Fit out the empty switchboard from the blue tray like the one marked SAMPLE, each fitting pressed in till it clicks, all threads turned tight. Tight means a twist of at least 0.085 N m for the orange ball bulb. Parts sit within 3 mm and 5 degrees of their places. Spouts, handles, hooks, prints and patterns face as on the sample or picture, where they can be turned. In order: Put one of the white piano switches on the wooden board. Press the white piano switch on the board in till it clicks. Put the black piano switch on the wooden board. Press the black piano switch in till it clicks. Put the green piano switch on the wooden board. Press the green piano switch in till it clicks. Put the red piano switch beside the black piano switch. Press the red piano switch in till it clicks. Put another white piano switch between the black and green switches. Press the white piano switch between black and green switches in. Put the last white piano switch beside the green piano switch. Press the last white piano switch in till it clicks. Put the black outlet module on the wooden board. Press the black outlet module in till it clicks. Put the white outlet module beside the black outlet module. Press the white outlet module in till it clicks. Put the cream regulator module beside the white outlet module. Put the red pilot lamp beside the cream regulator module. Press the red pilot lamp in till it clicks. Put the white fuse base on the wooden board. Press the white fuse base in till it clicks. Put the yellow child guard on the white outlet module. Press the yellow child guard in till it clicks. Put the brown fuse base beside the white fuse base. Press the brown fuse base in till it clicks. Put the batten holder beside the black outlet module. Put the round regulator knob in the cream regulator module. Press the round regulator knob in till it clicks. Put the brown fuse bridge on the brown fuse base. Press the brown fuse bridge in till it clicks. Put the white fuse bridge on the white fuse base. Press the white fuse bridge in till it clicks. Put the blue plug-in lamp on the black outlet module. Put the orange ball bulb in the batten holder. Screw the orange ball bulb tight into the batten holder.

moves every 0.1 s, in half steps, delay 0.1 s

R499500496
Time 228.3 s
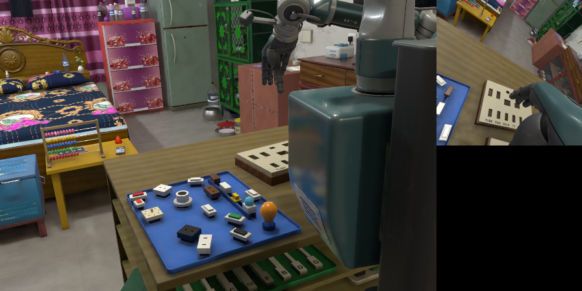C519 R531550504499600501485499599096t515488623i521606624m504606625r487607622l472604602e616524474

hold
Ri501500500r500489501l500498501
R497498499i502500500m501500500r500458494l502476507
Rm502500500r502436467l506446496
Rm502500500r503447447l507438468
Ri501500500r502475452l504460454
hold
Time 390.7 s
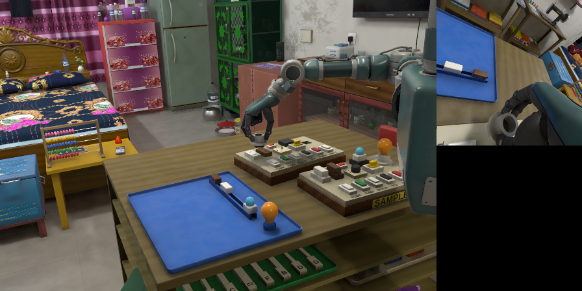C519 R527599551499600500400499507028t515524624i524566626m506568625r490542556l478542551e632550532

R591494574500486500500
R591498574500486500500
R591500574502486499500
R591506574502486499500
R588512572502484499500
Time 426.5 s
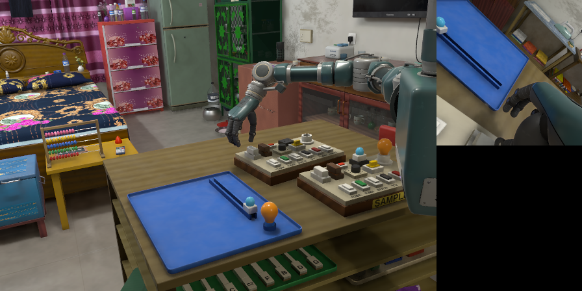C519 R514604557500600500415500447043t514517625i524576626m506576625r490540566l478539559e607554537

R498488420500462500500e490496502
R496492414500462500500t501501499e488492502
R498496411500462500500
R500500411500462500500
R500502411498462501500
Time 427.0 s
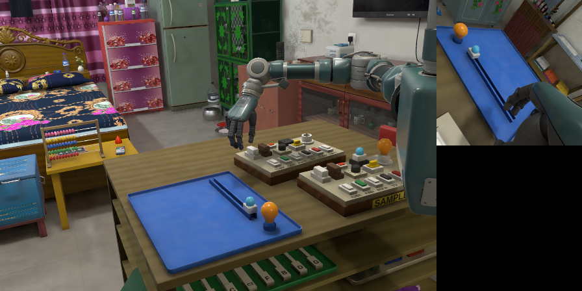C519 R513600538499600501437500422046t515516624i524578626m506578625r490540566l478539559e605553537

R498504411498462501500
R498504411500462500500
R498508411500462500500
R498510411500462500500
R498512413499462498500
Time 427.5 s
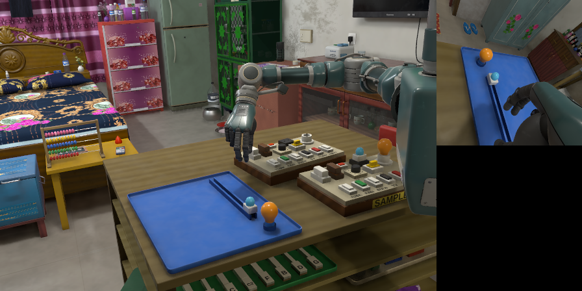C519 R513602516498600501467500406046t515516624i524578626m506578625r490540566l478539559e599554537

R498512413500462500500e456502497
R498514413500462500500
R498518413500462500500
R498524418500462500500
R497528427498464501500
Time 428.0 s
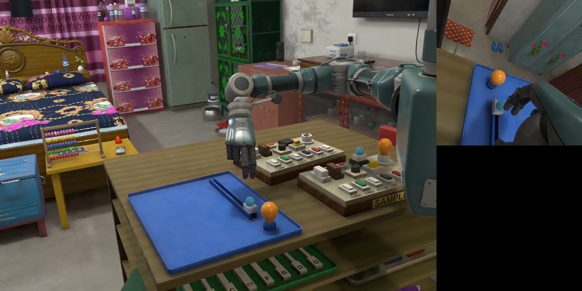C519 R512606494499600500500500400046t515516624i524578626m506578625r490540566l478539559e587556536

R499530439498464501500
R501530455500462500500
R501528472500462500500
R500522487500470500500
R501512496
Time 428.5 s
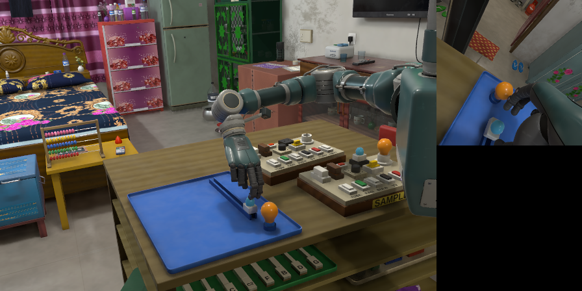C519 R511613481499600500532500405046t515516624i524578626m506578625r490540566l478539559e575560533

R501504497500496500500
hold
R501500497
R501500497e500496500
Re500494500
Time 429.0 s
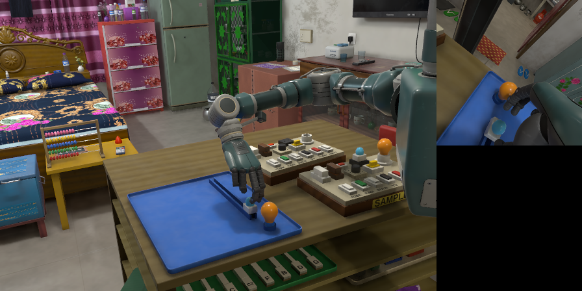C519 R511615480499600499538500408046t515516624i524578626m506578625r490540566l478539559e573561532

hold
R501504497
R503524497502502499500
R503542497
R503544497
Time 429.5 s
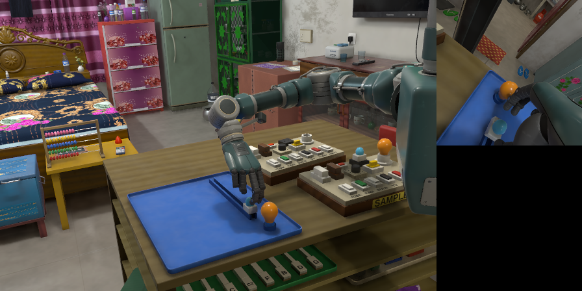C519 R511616480499600500538500407046t515516624i524578626m506578625r490540566l478539559e573561532

R501530497t500502500i499497500m500498500
Rt500504500i499495500m500495500
Rt500504500i500495500
Rt500504500i500495500m500495500
Rt500503500i500495500m500495500
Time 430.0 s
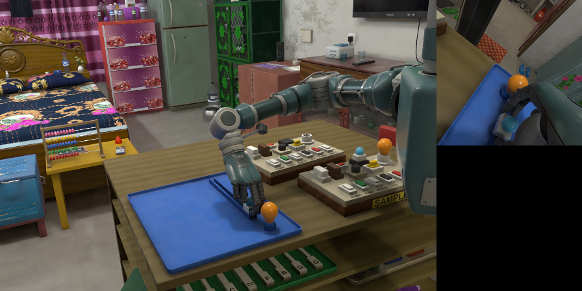C519 R511623480499600500538500407039t515519624i523573626m506574625r490540566l478539559e572564531

Rt500503500i500494500
Rt500503500i500494500m500496500
Rt500504500i500494500m500496500
Rt500499500i500500499m500496500
R500498500t500501500i500498499m501500500
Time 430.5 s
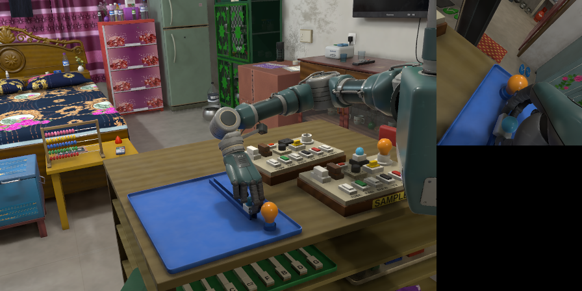C519 R511623480499600500538500407031t515521624i524567626m506568625r490540566l478539559e572564531

R500488500500502500500t501510498i499494498m500497498r500500499l501500499
R502472499500504500500t501519496i499490498m500494498r500500497l501500497
R509456514500512500500t502524494i498488497m499491497
R519448540500524500500t502522494r500500497
R530452570500534500500t502522494m500490496r500500497l501501497e582470526
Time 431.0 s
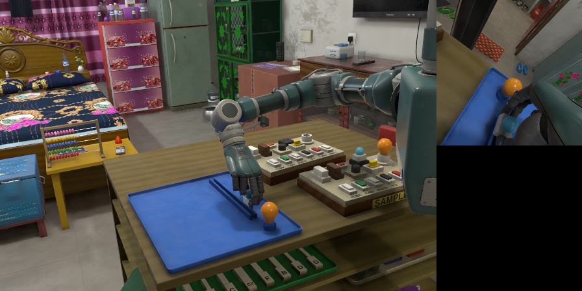C519 R512617482499600500532500405028t515523624i524566625m506567625r490540563l479539557e574562532

R537460591500538500500i499487496e591474522
R541468600500538500500r500500497e593476517
R541474602500538500500i499487497r500500497l500500498
R541480602500538500500
R542484604500536500500
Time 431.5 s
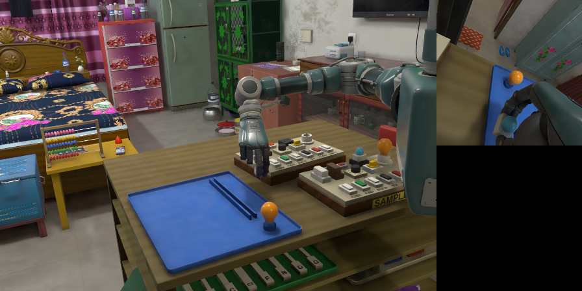C519 R521609504498600500503500400028t515523624i524566625m507567625r491540559l479540554e596556537

R542486604502536499500t503522494r499501498l500501499
R542488604502536499500
R542488604500538500500
R543490606500538500500m499491497r500501499l500501499
R543490606502538499500
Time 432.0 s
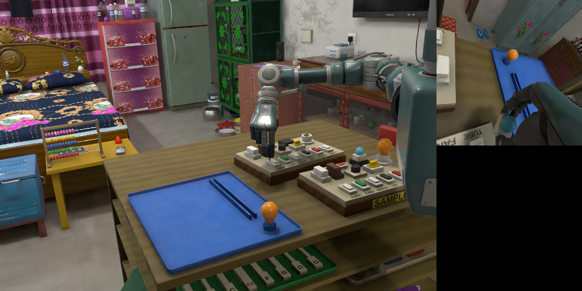C519 R532605533498600500468499405028t515523624i525566626m507567625r490541557l479541552e614553536

R542492604502536499500
R544494603500536500500r500502499
R543496606500538500500
R543498606502538499500
R542502604502538499500
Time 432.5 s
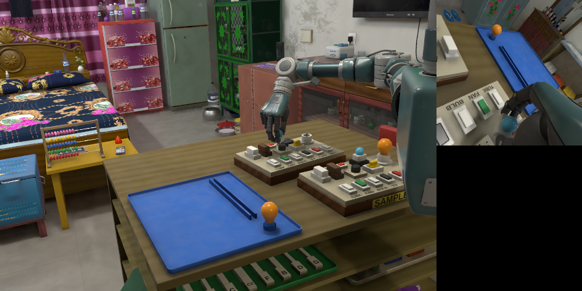C519 R543604561498600499439499421028t515523624i525566626m506567625r490543556l478542551e621552535

R540504598502536499500
R537506591502536499500
R531510574502538499500
R522514554503538501500
R513514529503530501500
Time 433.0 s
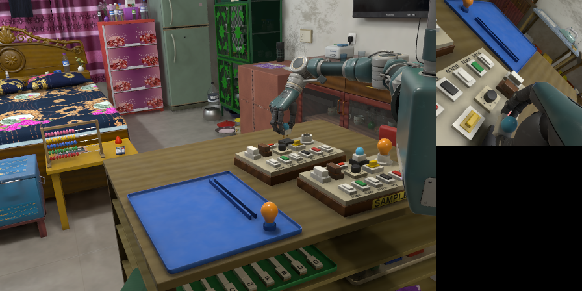C519 R552606584499600500416499445028t515523624i525566626m506567625r490543556l478542551e620553535

R506508511
R502504499500504500500
hold
Rt504522494
hold
